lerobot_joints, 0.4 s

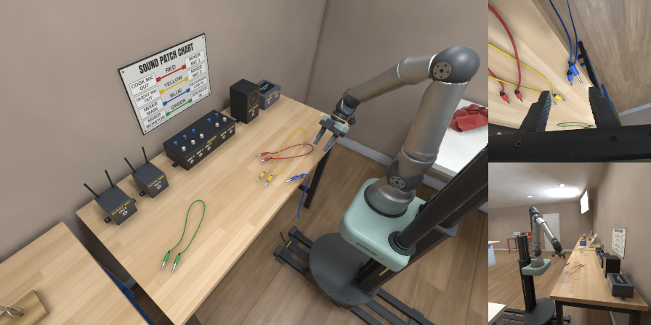R joints 10 4 -15 136 42 58 -120, 359 -7 138, 11 56 -82, -92 36 13, 48. Torso joints 504. Base. Camera 130 800 878, 42 -52 -74, -77 -63 1
{"j1.pos": 10.1, "j2.pos": 3.8, "j3.pos": -14.5, "j4.pos": 136.0, "j5.pos": 42.2, "j6.pos": 58.0, "j7.pos": -119.7, "grip.pos": 44, "t1.pos": 503.9, "forward.pos": 0.0, "left.pos": 0.0, "turn_left.pos": 0.0}

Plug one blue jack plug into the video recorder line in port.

{"j1.pos": 11.0, "j2.pos": 15.1, "j3.pos": -10.9, "j4.pos": 136.0, "j5.pos": 51.5, "j6.pos": 58.5, "j7.pos": -143.8, "grip.pos": 34, "t1.pos": 503.9, "forward.pos": 0.0, "left.pos": 0.0, "turn_left.pos": 0.0}
